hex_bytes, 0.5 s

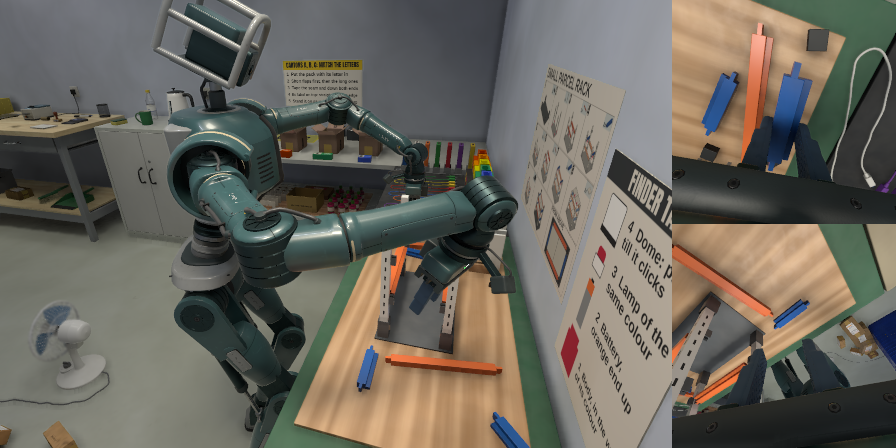R 142 407 519, -28 94 21, -69 -5 -72, 41. L 238 543 1138, 0 100 -1, 21 1 98, 26. Base. Camera 645, -1 45 89, 100 3 0

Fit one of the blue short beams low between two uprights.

800800800800800800A0E8536E92358387E7389FD3800800800
